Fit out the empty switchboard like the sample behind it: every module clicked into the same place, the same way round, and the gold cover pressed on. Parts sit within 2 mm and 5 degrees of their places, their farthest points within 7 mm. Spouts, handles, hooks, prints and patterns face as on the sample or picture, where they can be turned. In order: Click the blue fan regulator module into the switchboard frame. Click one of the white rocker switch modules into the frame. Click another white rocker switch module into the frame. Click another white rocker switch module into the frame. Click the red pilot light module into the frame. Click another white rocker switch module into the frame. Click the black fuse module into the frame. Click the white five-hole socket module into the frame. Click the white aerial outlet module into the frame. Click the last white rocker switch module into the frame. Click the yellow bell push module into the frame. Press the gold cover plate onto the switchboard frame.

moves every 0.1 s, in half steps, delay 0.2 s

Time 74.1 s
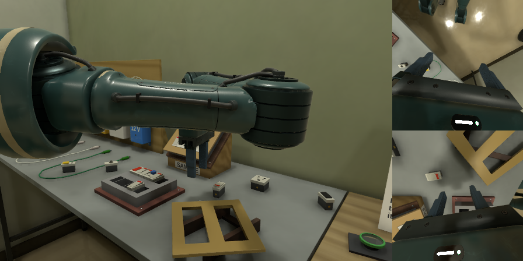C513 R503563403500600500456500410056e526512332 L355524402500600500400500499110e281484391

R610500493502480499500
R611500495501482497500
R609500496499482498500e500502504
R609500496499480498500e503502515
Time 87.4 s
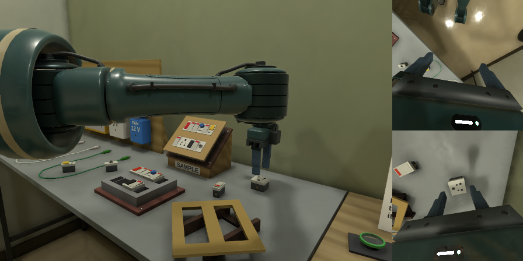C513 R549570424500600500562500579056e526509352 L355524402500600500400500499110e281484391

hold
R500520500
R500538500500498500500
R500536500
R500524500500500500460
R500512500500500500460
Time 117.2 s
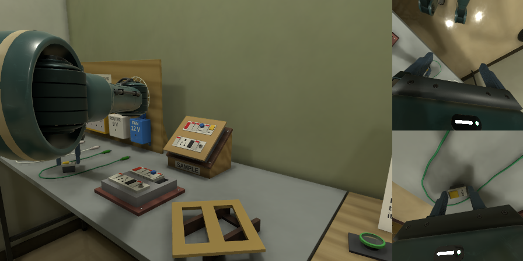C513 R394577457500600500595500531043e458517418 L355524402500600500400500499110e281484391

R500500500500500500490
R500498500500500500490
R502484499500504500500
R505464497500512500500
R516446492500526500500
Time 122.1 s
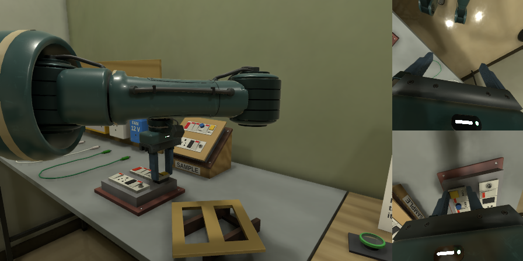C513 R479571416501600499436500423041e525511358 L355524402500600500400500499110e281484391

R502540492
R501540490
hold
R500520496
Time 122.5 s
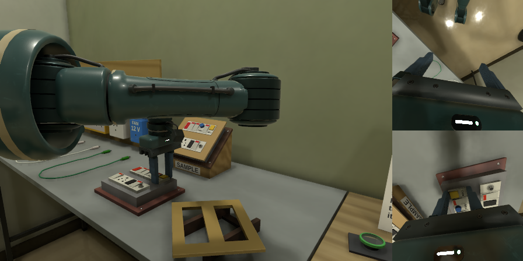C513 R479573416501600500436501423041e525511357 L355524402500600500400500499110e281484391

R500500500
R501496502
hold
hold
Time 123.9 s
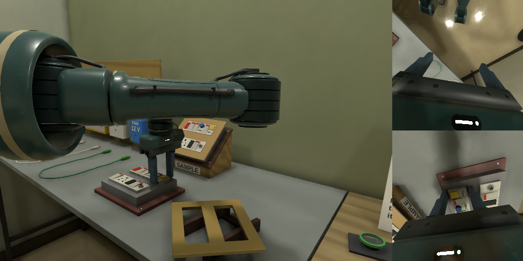C513 R479573416501600500436500423049e525511358 L355524402500600500400500499110e282484391

R504488495500502500500
R508472490500504500500
R519466474500510500500
R530472454500520500500
R539478439500528500500
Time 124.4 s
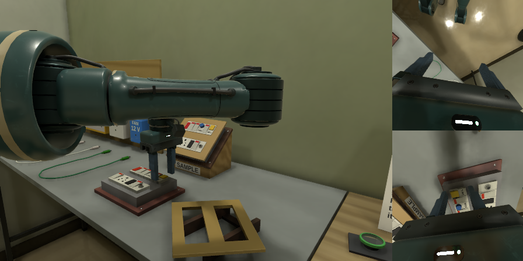C513 R480569414501600500434500424049e526511356 L355524402500600500400500499110e281484391

R543486434500532500500
R545492430500534500500
R545496430498532501500
R545498430498534501500e481494400
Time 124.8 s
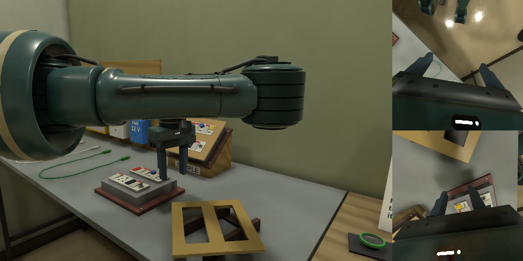C513 R488565402501600500421500438049e527508339 L355524402500600500400500499110e281484391

R545502430500534500500
R547504429500534500500
R545504430500532500500
R543506437500530500500
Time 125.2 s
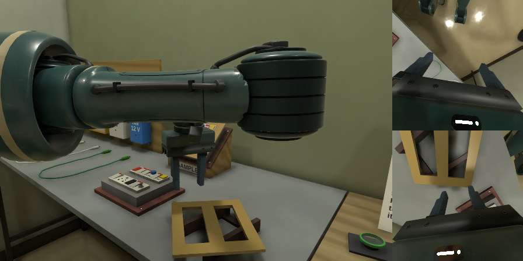C513 R499564385500600500407500463049e523505316 L355524402500600500400500499110e282484391

R540508443500528500500
R531512456499522498500e469500456
R519516471499514498500
R509512485500508500500
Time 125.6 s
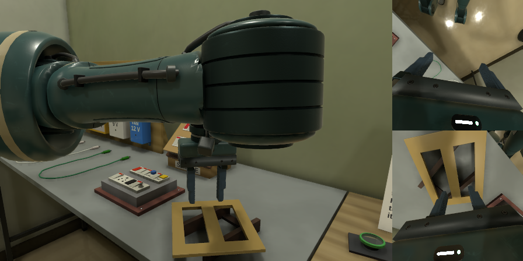C513 R508566371500600500401500485049e513502298 L355524402500600500400500499110e282484391

hold
hold
hold
hold
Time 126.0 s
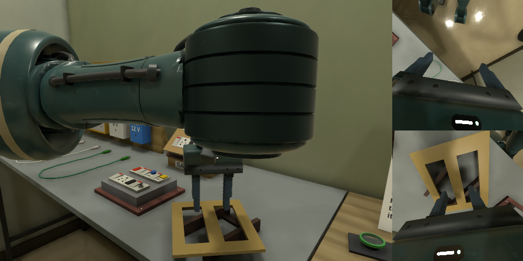C513 R510568368500600500400500490049e510502293 L355524402500600500400500499110e281484391

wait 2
R501520502
R499538503
R498536501
R500524500
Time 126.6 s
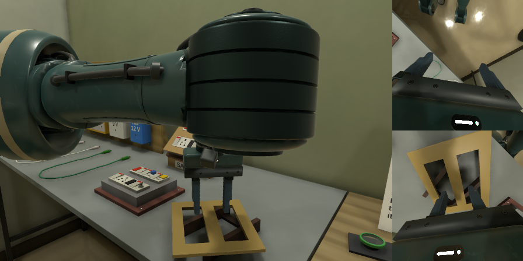C513 R510571368500600500400500490049e511502294 L355524402500600500400500499110e281484391

R500512500
hold
hold
R500500500500500500460
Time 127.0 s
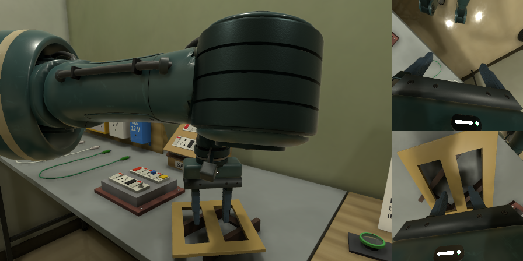C513 R510576368500600500400500490049e512502295 L355524402500600500400500499110e281484391

R500500500500500500460
R500500500500500500460
R500500500500500500462
hold
hold
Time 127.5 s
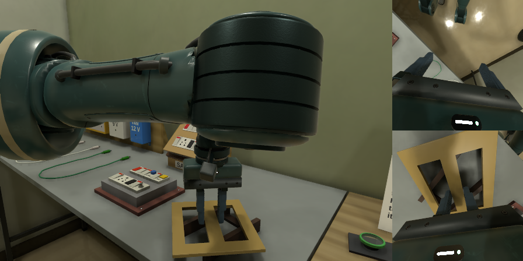C513 R510576368500600500400500490027e512502295 L355524402500600500400500499110e281484391

R500496500
R496482505500496500500
R489464512500494500500e503506505
R471456528500488500500
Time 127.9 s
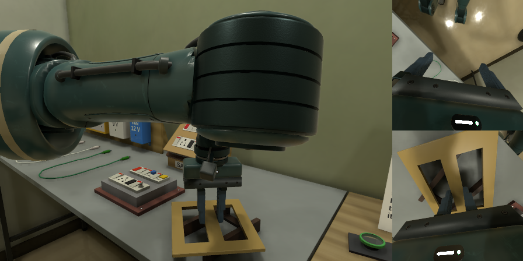C513 R510575368500600500401500490026e512502295 L355524402500600500400500499110e281484391

R452456548500478500500
R439468563498472501500
R431480570498468501500
R426488574500466500500
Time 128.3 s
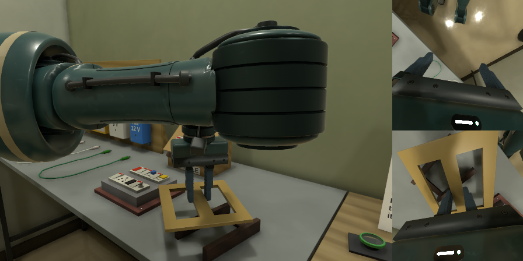C513 R502566377500600500403500477026e515503301 L355524402500600500400500499110e282485391

R426492574500466500500
R426496574501466502500
R427500575501466502500
R426502576503466501500
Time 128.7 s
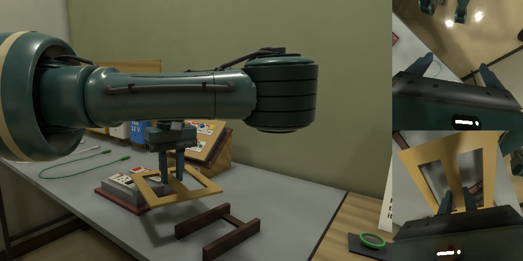C513 R486563393500600499412500453026e526506327 L355524402500600500400500499110e282484391

R428504573502468499500
R432506568500470500500e479512616
R441510560501472502500
R455514545501480502500
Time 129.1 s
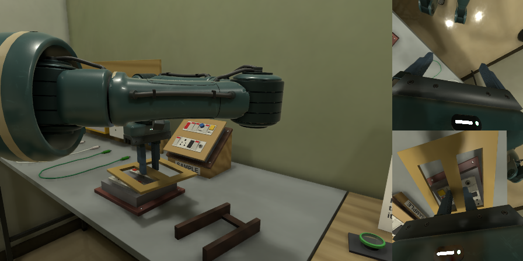C513 R469564410501600500426500432026e526511356 L355524402500600500400500499110e282484391

R471518528500488500500
R486518516
R498518504
R500512500
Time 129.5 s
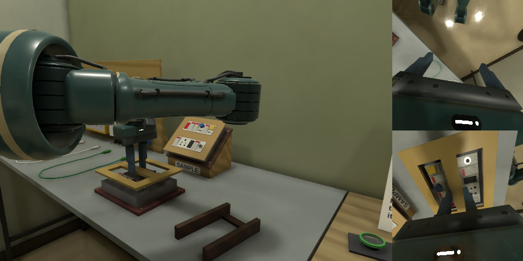C513 R461567418500600500436500423026e521513372 L355524402500600500400500499110e282484391

hold
R500500500500498500500
hold
hold
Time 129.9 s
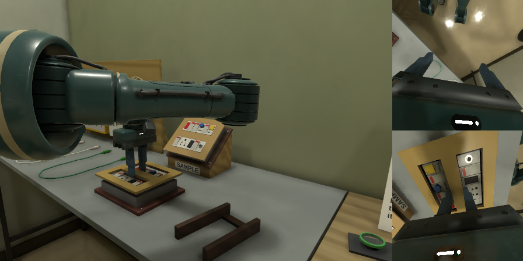C513 R461569419500600500436500423026e520514373 L355524402500600500400500499110e281484391

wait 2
R500502500
R500506500500502500500
R498508501
R498508501
R500508500
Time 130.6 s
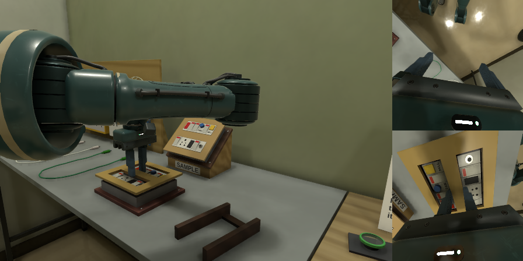C513 R461570419500600500436500423026e520514373 L355524402500600500400500499110e281484391

R500506500
hold
hold
hold
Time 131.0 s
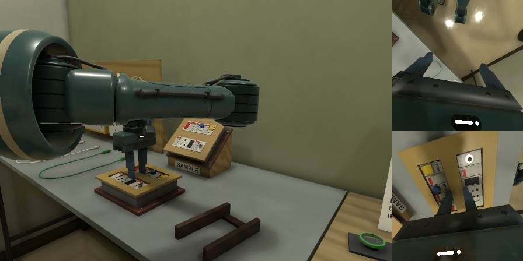C513 R461572419500600500436500423026e520514373 L355524402500600500400500499110e281484391

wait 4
R500502500500500500510
R500498500500500500506
R500496500
R502494499500500500468
R506492494
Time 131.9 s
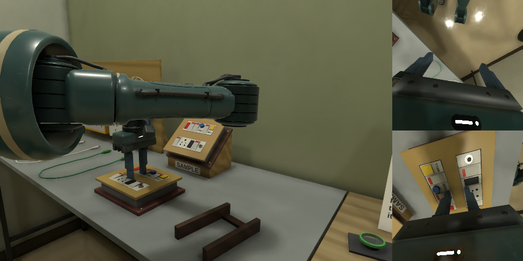C513 R461571419500600500436500423032e520514373 L355524402500600500400500499110e281484391

R509492492
R508498495
R503504498
R500508500
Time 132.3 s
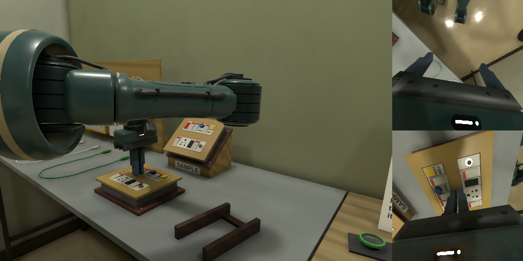C513 R462570418500600500436500423005e521514372 L355524402500600500400500499110e281484391

R500512500
R501516497
R502520496
R501524494
